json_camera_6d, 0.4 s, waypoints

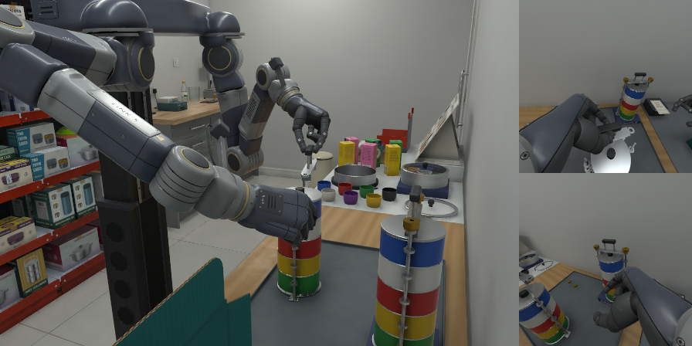R 55 86 711, 22 47 86, 97 -5 -22, 24, tips 15 19 125, 15 74 125, 6 43 74, -10 40 66, -21 39 59. L 115 -57 952, -13 92 -37, -97 -5 22, 3, tips 15 -34 124, 16 -59 125, 6 -45 63, -10 -43 56, -22 -42 51. Base. Camera 575, -2 -96 -29
{"right": {"position": [0.055, 0.086, 0.711], "rotation": [0.062, -0.882, 0.466, 0.974, -0.048, -0.220], "gripper": 0.024, "thumb": [0.015, 0.019, 0.125], "index": [0.015, 0.074, 0.125], "middle": [0.006, 0.043, 0.074], "ring": [-0.010, 0.040, 0.066], "little": [-0.021, 0.039, 0.059]}, "left": {"position": [0.115, -0.057, 0.952], "rotation": [-0.186, -0.394, -0.900, -0.974, -0.048, 0.222], "gripper": 0.003, "thumb": [0.015, -0.034, 0.124], "index": [0.016, -0.059, 0.125], "middle": [0.006, -0.045, 0.063], "ring": [-0.010, -0.043, 0.056], "little": [-0.022, -0.042, 0.051]}, "base": [0.000, 0.000, 0.000]}

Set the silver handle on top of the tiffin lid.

{"right": {"position": [0.055, 0.086, 0.711], "rotation": [0.062, -0.882, 0.467, 0.974, -0.048, -0.220], "gripper": 0.024, "thumb": [0.015, 0.020, 0.124], "index": [0.015, 0.074, 0.125], "middle": [0.006, 0.043, 0.074], "ring": [-0.010, 0.040, 0.066], "little": [-0.021, 0.039, 0.059]}, "left": {"position": [0.093, -0.042, 0.954], "rotation": [-0.205, -0.394, -0.896, -0.968, -0.056, 0.247], "gripper": 0.000, "thumb": [0.017, -0.051, 0.117], "index": [0.019, -0.042, 0.118], "middle": [0.006, -0.045, 0.063], "ring": [-0.011, -0.043, 0.055], "little": [-0.022, -0.042, 0.051]}, "base": [0.000, 0.000, 0.000]}
